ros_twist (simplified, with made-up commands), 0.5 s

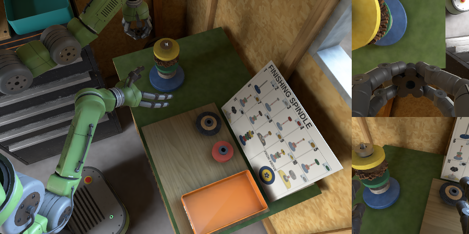R 549 -25 244, 87 6 -50, 7 -100 1, 126, tips 18 -74 147, 18 74 147, -18 74 147, -18 -74 147. L 655 225 216, 0 -1 -100, -91 41 -1, 10, tips 19 13 145, 18 -13 145, -18 -22 147, -18 22 147. Base. Camera 283 -482 1073, 28 34 -90, 80 -60 2

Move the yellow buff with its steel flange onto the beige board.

right_twist: {linear: {x: 0.141, y: 0.194, z: 0.051}, angular: {x: -0.01, y: 0.00, z: 0.07}}
right_gripper: {position: 0.126}
right_thumb: {thumb_x: 0.000, thumb_y: 0.000, thumb_z: 0.000}
right_index: {index_x: 0.000, index_y: 0.000, index_z: 0.000}
right_middle: {middle_x: 0.000, middle_y: 0.000, middle_z: 0.000}
right_ring: {ring_x: 0.000, ring_y: 0.000, ring_z: 0.000}
left_twist: {linear: {x: -0.036, y: 0.090, z: -0.200}, angular: {x: 0.00, y: 0.00, z: -0.77}}
left_gripper: {position: 0.000}
left_thumb: {thumb_x: 0.000, thumb_y: 0.000, thumb_z: 0.000}
left_index: {index_x: 0.000, index_y: 0.000, index_z: 0.000}
left_middle: {middle_x: 0.000, middle_y: 0.000, middle_z: 0.000}
left_ring: {ring_x: 0.000, ring_y: 0.000, ring_z: 0.000}
cmd_vel: {linear: {x: 0.000, y: 0.000}, angular: {z: 0.000}}
